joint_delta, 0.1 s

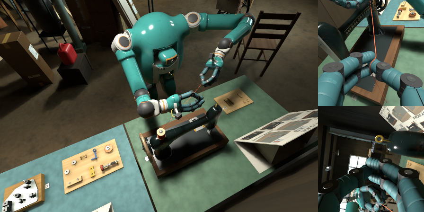R joints 61 9 24 87 79 -91 120, 581 -63 320, 23 97 -3, 24 -9 -97, 0, tips 0 -6 144, 12 2 146, -12 3 146. L joints 76 78 -56 130 75 -27 91, 465 55 257, 46 -78 -43, -88 -35 -31, 0, tips 0 4 144, 12 -2 146, -12 -3 146. Torso joints 470. Base. Camera 908 -378 867, -56 21 -80, 43 90 -6

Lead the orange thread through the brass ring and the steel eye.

R484500500571503490544511t500488501i500513501m500512501 L500500500500499500501500t500493497i500506498m500505498 B500500500
